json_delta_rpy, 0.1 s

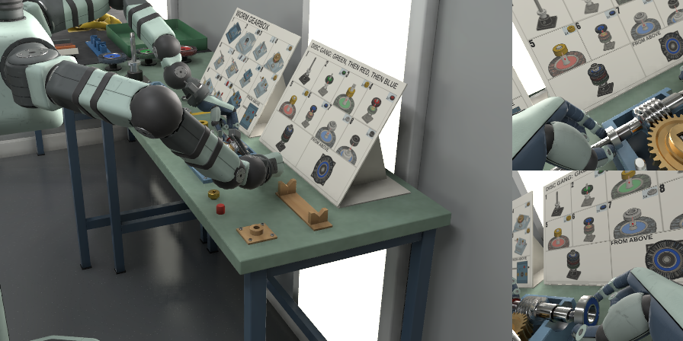R 540 -219 48, -1 91 -42, 100 0 -1, 22, tips 13 16 104, 12 63 105, 6 38 52, -9 36 47. L 534 -51 50, 0 -50 -87, -100 0 0, 3, tips 12 -28 103, 13 -51 105, 6 -37 58, -8 -35 51. Base. Camera -65 -1546 695, 37 83 -42, 91 -41 1

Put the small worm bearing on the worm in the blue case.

{"right": {"position": {"x": -1.6, "y": 2.1, "z": 0.0}, "rotation": {"roll": 0.0, "pitch": -0.3, "yaw": -0.2}, "grip": 0.08}, "left": {"grip": 0.02}}
